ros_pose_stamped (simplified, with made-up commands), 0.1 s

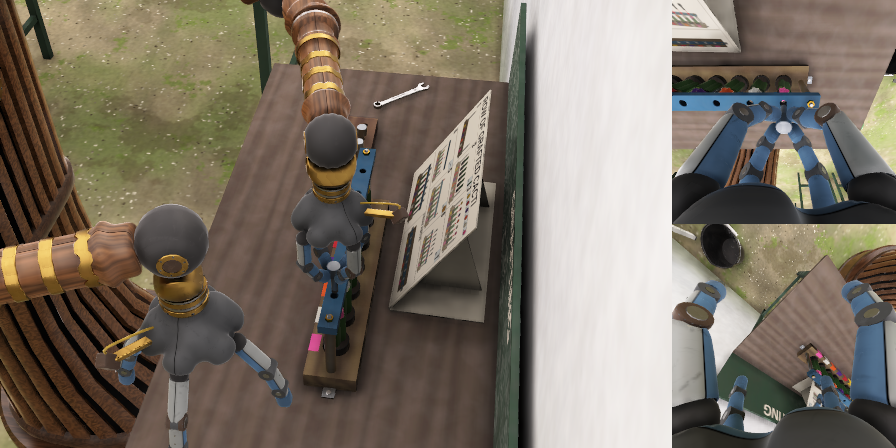R 558 -594 380, 0 0 -100, 0 100 0, 195, tips 0 -110 179, 109 0 179, 0 109 179, -109 0 179. L 673 -250 258, 0 0 -100, 70 -71 0, 18, tips 0 19 179, 19 0 178, 0 -19 180, -18 0 179. Base. Camera 858 -1196 1328, -13 69 -71, 99 17 -2
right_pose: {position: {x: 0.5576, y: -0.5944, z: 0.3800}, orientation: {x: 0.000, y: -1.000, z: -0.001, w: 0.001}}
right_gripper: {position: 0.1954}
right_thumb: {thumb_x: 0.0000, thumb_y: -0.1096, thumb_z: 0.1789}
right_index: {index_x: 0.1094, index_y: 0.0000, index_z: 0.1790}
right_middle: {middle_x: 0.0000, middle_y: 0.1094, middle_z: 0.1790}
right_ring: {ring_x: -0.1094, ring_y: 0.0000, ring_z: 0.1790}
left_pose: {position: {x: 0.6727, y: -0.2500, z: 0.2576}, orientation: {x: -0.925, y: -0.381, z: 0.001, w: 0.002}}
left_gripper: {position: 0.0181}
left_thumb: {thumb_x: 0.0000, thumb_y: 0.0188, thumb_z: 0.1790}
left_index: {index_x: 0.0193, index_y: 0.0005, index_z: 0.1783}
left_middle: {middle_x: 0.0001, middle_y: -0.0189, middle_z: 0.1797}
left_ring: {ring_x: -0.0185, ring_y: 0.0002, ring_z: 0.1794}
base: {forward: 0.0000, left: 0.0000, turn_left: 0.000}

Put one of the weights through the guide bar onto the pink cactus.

right_pose: {position: {x: 0.5576, y: -0.5943, z: 0.3800}, orientation: {x: 0.000, y: -1.000, z: 0.000, w: 0.000}}
left_pose: {position: {x: 0.6730, y: -0.2494, z: 0.2455}, orientation: {x: -0.925, y: -0.380, z: 0.001, w: 0.001}}
left_gripper: {position: 0.0033}
left_thumb: {thumb_x: 0.0000, thumb_y: 0.0099, thumb_z: 0.1743}
left_index: {index_x: 0.0087, index_y: 0.0004, index_z: 0.1725}
left_middle: {middle_x: -0.0016, middle_y: -0.0041, middle_z: 0.1718}
left_ring: {ring_x: -0.0045, ring_y: 0.0009, ring_z: 0.1716}
base: {forward: 0.0000, left: -0.0001, turn_left: 0.000}
